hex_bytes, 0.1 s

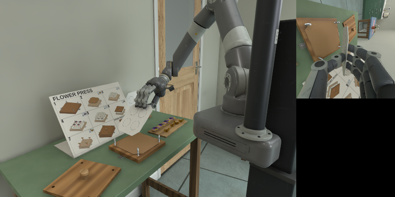R -35 289 912, -59 56 -58, -45 -82 -34, 0, tips 0 -11 175, 30 9 177, 0 9 177, -30 7 178. Base. Camera 1279, -1 27 96, 100 3 0

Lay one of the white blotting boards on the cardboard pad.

8577E28857B6862777FFF800800800800800800800800800800800800800800800
